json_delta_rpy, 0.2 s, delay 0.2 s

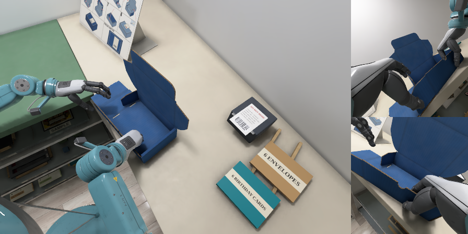R 473 -1 18, 4 27 -96, 99 -10 1, 0, tips 15 37 124, 20 49 124, 3 49 123. L 506 186 66, 36 -53 -77, -67 43 -61, 78, tips 15 0 125, 21 -93 125, 4 -93 125. Base. Camera 371 -274 644, 40 31 -86, 64 -76 2

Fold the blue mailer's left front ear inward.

{"right": {"grip": 0.01}, "left": {"position": {"x": 18.6, "y": -14.9, "z": 5.3}, "rotation": {"roll": 1.1, "pitch": -0.8, "yaw": -0.8}}}
